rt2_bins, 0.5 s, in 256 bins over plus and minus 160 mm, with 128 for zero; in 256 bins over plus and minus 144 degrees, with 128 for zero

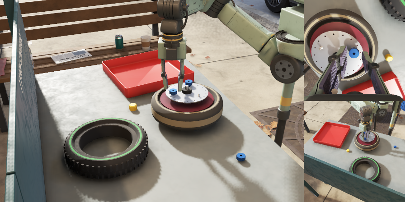R 666 -8 1023, 0 0 -100, 91 -41 0, 33. Camera 1036 962 1547, -25 -83 -49, -95 31 -4

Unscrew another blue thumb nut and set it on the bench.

0 128 128 119 128 128 128 185
